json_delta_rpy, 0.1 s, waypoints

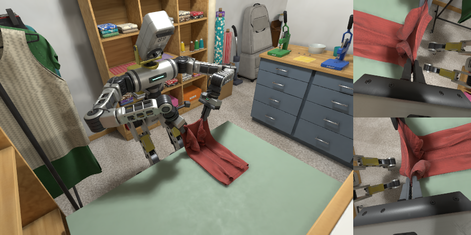R 421 -83 921, -4 41 -91, 100 0 -5, 4. L 419 65 922, -4 -41 -91, -100 -1 5, 7. Base. Camera 1031 -527 1523, -68 47 -57, 60 79 -7

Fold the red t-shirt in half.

{"right": {"position": {"x": 2.9, "y": 0.1, "z": -1.4}, "rotation": {"roll": 0.0, "pitch": 2.0, "yaw": 0.0}, "grip": 0.01}, "left": {"position": {"x": 3.1, "y": 0.3, "z": -2.9}, "rotation": {"roll": 0.0, "pitch": 2.1, "yaw": 0.0}, "grip": 0.07}, "base": {"forward": 0.3, "left": 0.0, "turn_left": 0.0}}
